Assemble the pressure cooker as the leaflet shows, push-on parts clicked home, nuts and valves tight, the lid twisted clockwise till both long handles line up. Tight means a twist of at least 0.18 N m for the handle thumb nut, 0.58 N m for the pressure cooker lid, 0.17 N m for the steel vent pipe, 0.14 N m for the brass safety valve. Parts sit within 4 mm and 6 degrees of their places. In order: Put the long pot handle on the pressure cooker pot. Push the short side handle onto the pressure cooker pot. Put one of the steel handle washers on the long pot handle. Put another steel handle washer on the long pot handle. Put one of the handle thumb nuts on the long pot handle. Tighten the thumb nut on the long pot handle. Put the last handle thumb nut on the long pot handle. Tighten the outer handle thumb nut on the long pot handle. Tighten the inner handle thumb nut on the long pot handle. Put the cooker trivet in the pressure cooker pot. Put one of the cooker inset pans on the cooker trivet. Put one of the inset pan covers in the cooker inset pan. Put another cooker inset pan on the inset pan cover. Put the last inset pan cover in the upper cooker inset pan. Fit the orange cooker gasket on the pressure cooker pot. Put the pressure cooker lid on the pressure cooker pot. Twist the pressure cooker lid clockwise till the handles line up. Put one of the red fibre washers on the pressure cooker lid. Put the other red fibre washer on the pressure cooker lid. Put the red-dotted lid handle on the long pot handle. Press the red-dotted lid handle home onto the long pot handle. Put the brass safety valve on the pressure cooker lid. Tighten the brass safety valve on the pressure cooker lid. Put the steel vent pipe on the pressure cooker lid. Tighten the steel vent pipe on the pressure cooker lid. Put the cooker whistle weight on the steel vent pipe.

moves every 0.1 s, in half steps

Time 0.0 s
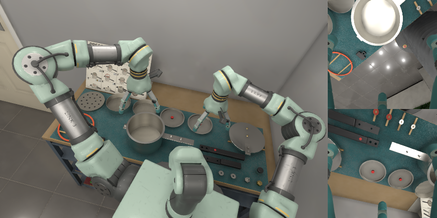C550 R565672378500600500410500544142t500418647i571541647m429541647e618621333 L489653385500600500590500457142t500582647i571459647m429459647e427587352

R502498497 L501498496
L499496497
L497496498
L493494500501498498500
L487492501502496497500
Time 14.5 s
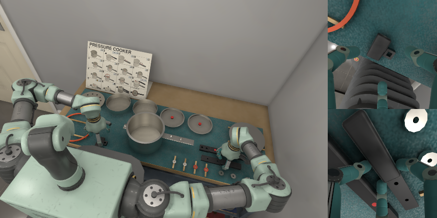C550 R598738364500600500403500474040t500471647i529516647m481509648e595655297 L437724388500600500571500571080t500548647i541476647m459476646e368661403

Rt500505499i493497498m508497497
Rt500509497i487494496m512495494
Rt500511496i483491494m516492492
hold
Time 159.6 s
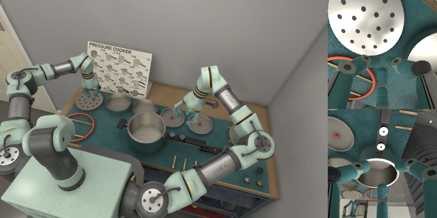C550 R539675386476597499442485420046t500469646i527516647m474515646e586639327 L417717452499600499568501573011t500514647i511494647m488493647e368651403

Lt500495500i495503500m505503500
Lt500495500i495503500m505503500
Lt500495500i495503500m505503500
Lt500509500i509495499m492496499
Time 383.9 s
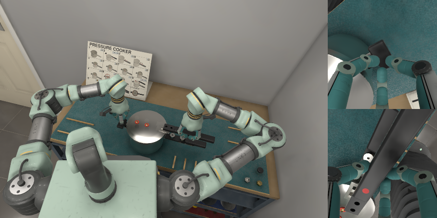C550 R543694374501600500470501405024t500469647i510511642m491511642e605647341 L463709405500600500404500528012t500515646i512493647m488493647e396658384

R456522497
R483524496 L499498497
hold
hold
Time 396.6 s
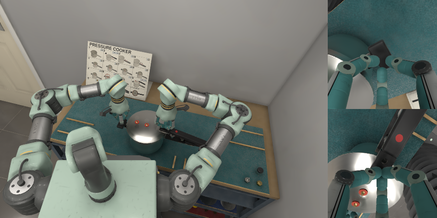C550 R518697388500600500469500405003t500489644i508504644m492504644e584650367 L463709405500600500404500528012t500515646i512493647m488493647e396658384

R497516498t500495503i506504504m494504504
R499518497
R499520497
R499520497
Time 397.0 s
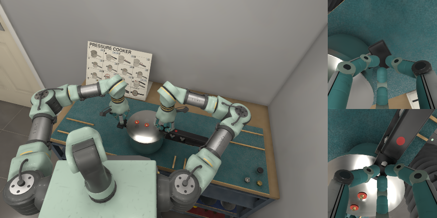C550 R518700388500600500469500405011t500487646i512507646m489506646e584652367 L463709405500600500404500528012t500515646i512493647m488493647e396658384

R499522497
R499528497t500499501m498502501
hold
Rm499501501
R499514497t500503499i495497498m505497498
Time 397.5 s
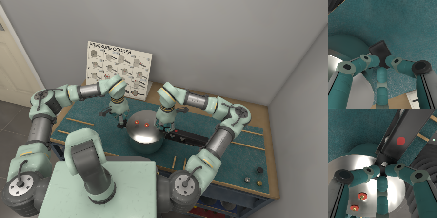C550 R518700388500600501469501405011t500487646i512507646m489506646e584652367 L463709405500600500404500528012t500515646i512493647m488493647e396658384

R499502497t500507497i490494495m510494495
R499490497t500510496i487492493m513493493
R499480494t500497502i504502503m495503503
R499476494
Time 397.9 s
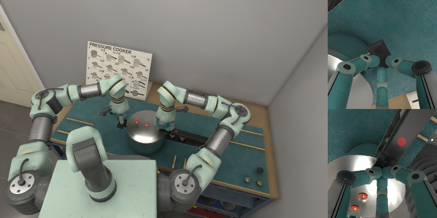C550 R518700388500600500469500405000t500491645i507503644m494503644e584651367 L463709405500600500404500528012t500515646i512493647m488493647e396658384

Rt500495502m494504503
hold
Ri501501500
hold
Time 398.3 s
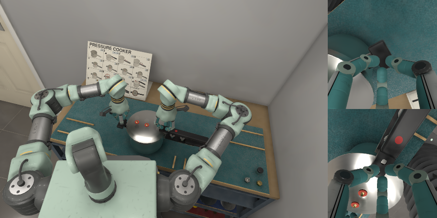C550 R518698388500600500469500405012t500486647i512507647m488507647e584650367 L463709405500600500404500528012t500515646i512493647m488493647e396658384

hold
hold
R498498499
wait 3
R501498496t500496500i504502500m496502500 L498506499
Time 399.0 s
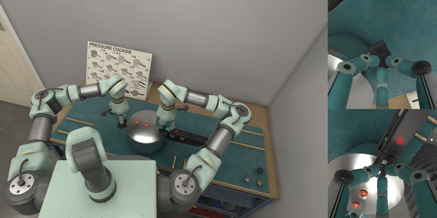C550 R518698388500600500469500405012t500486647i512507647m488507647e584650367 L463709405500600500404500528012t500515646i512493647m488493647e396658384

R505498493t500487500i511506500m489506500 L498514499
R506498492t500480500i518510500m482510500 L498520499500502500500
R507498490t500482500i516510500m484510500 L499518497
R507498490 L499516497
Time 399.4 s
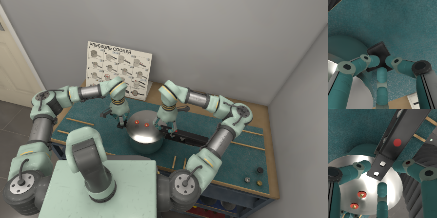C550 R519698387500600500469500405047t500468647i527515647m473515647e585650366 L463712405500600500404500529012t500515646i512493647m488493647e396660384

R507500490m495503500 L499512497
R506500492i502501500
R503502492 L498506499i501499500
R501508496
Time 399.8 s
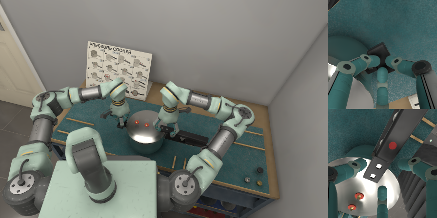C550 R521698386500600500469500405057t500463647i532518647m469518647e586651365 L463713405500600500404500529012t500515646i512494646m488493646e396661384

R499516497
R498520499 Lt500500501
R498520499 Lm499500501
R498514499
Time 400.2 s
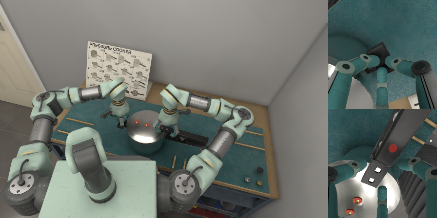C550 R521702386500600500469500405057t500463647i532518647m468518647e587653365 L463713405500600500404500529012t500514646i512493646m488493646e396661384

Li501499501
Lt500501501
Lm498500501
hold
Rt500504500i496498500m504498500 Lt500502500
Rt500505500i496497500m505497500
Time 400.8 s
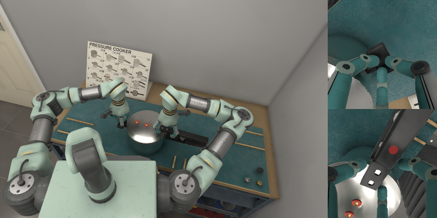C550 R521703386500600500469500405056t500464647i531518647m469518647e587654365 L463713405500600500404500529012t500514647i512493646m488493647e397661384

R499496497500502500500t500505500i496497500
Rt500505500i496497500m505497500
R498498496t500505500i496498500m505497500 Lt500501501m497499501
R496498495500502500500t500500499i496498500
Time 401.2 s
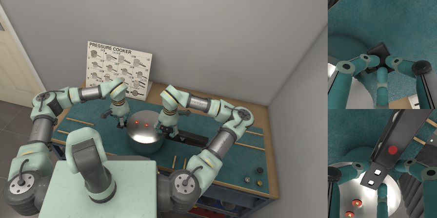C550 R521703386500600500468500405044t500469647i526515647m475515647e587654365 L463713405500600500404500529012t500514646i512493646m488493646e397661384

R496498495500504500500i496498500m505497500
R497498493t500500499i496498500m505497499
R496498495501504498500t500501500i496498500m505497500 Lt500502501
R496498495501504498500t500500501i496498500m505497500 Lm497499501
